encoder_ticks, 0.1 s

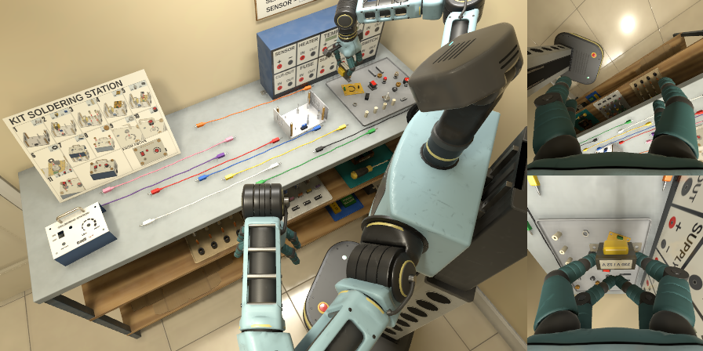R joints -5 108 -8 103 96 -83 48, 374 -514 137, -13 -19 -97, 82 -57 1, 42, tips 18 -28 130, 19 30 131, -19 5 130, -19 -5 130. L joints 144 78 -125 143 -69 93 83, 298 243 217, 0 1 -100, 94 35 1, 112, tips 19 66 131, 19 -66 131, -19 -66 131, -19 66 131. Torso joints 664. Base. Camera 138 479 963, 29 -46 -84, -88 -47 -5
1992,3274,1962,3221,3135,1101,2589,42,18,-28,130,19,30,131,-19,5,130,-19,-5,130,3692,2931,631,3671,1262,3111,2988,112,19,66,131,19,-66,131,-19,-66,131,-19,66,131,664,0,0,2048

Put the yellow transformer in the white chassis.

1695,3397,2237,3233,3224,1158,2709,27,18,-8,124,19,-3,119,-19,-22,111,-19,22,111,3691,2934,630,3672,1260,3111,2986,112,19,66,131,19,-66,131,-19,-66,131,-19,66,131,664,0,0,2048
